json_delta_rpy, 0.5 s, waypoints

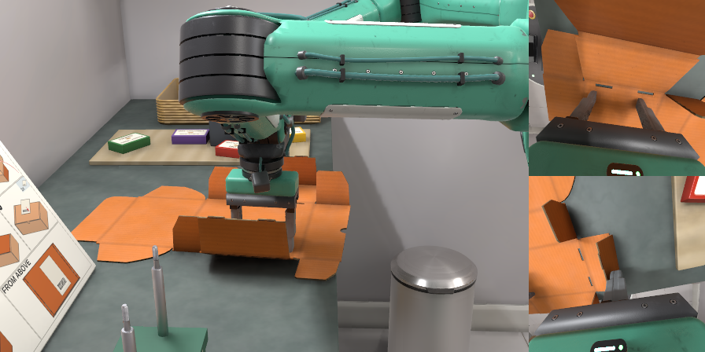R 573 -186 65, -2 7 -100, 13 -99 -7, 0. L 525 85 15, 0 1 -100, 99 13 0, 74. Base. Camera 195 1018 518, 31 -88 -36, -95 -32 -3

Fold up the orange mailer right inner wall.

{"right": {"position": {"x": -7.8, "y": 56.8, "z": 35.0}, "rotation": {"roll": 9.9, "pitch": 1.4, "yaw": 0.1}}, "left": {"position": {"x": 0.0, "y": 0.0, "z": -8.8}, "rotation": {"roll": 0.0, "pitch": 0.1, "yaw": -0.1}}, "base": {"forward": 0.0, "left": -0.1, "turn_left": 0.0}}
